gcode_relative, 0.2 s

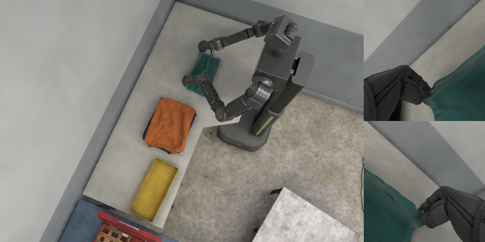R 529 -177 862, 14 -2 -99, 98 -10 15, 0, tips 12 29 104, 18 42 105, 3 40 106, -11 39 103, -24 40 91. L 538 94 864, 14 0 -99, -99 -2 -14, 0, tips 12 -33 104, 18 -43 106, 4 -43 106, -10 -38 103, -23 -39 92. Base. Camera 201 893 2825, 13 -25 -96, -93 -37 -3

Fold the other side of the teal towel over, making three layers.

T1 G91 G1 X-13.6 Y0.7 Z9.1 A-0.3 B-3.3 C0.7 S0.0
T2 G91 G1 X-14.9 Y0.1 Z8.9 A-0.3 B-3.3 C-0.5 S0.0
